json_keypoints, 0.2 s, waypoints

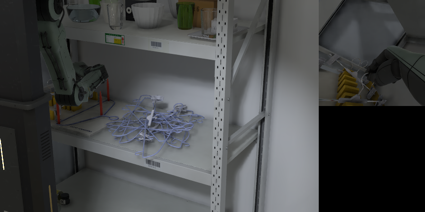R 673 337 154, 29 57 -77, 35 68 64, 0, tips 20 52 148, 32 59 150, 7 59 150, -14 52 67. Base. Camera -1274 -1101 901, 84 41 -35, 44 -90 -1
{"arm": {"points": [637.9, 268.1, 246.1, 669.8, 329.8, 147.7, 676.9, 343.4, 160.6], "thumb": [19.6, 51.8, 147.9], "index": [32.1, 58.9, 149.8], "middle": [7.1, 58.8, 150.0], "ring": [-13.5, 51.6, 67.5]}, "base": [0.0, 0.0, 0.000]}

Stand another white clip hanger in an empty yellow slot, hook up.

{"arm": {"points": [642.1, 266.2, 237.0, 669.6, 330.0, 138.6, 675.7, 344.1, 151.5], "thumb": [21.4, 66.3, 142.6], "index": [29.1, 50.8, 146.9], "middle": [6.8, 50.5, 145.6], "ring": [-13.5, 51.6, 67.4]}}
